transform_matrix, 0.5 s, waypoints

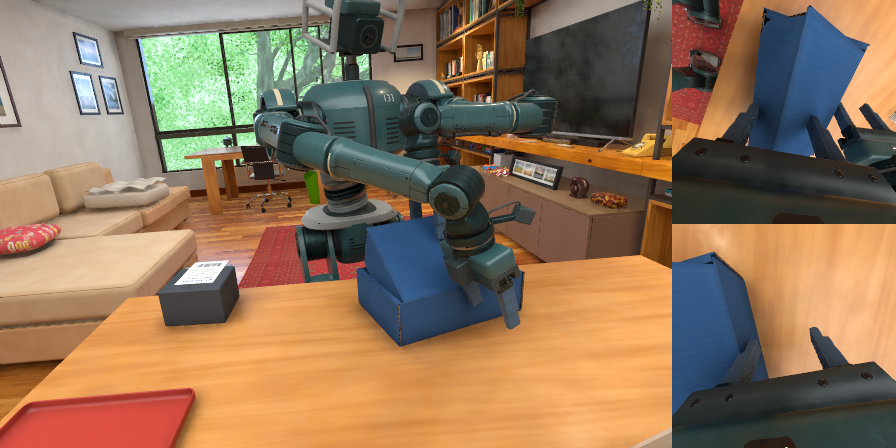R 602 9 60, -1 34 -94, 100 6 1, 70. L 429 -3 142, 16 0 -99, 98 6 16, 68. Base. Camera 1052 -361 377, -92 26 -29, 29 95 -7
right matrix: -0.063 0.998 -0.009 0.602 0.940 0.062 0.335 0.009 0.335 0.012 -0.942 0.060; gripper: 0.070
left matrix: -0.057 0.985 0.165 0.429 0.998 0.058 0.000 -0.003 -0.009 0.164 -0.986 0.142; gripper: 0.068
base: 0.000 0.000 0.000

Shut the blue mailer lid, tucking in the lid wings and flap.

right matrix: -0.062 0.998 -0.013 0.601 0.940 0.063 0.336 0.010 0.336 0.009 -0.942 0.060
left matrix: -0.054 0.933 0.357 0.422 0.998 0.058 0.001 -0.004 -0.019 0.356 -0.934 0.114
